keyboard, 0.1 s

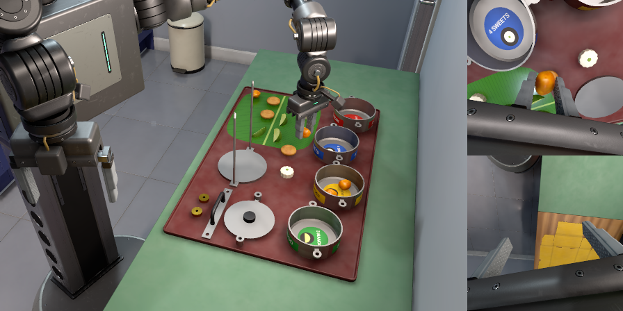R -243 506 510, 0 100 0, 100 0 2, 110. L 200 773 1022, 0 100 1, -80 0 -60, 28. Base. Camera 867, 0 64 77, 100 -1 0

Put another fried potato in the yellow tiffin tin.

L> d9 r2 s23 x1
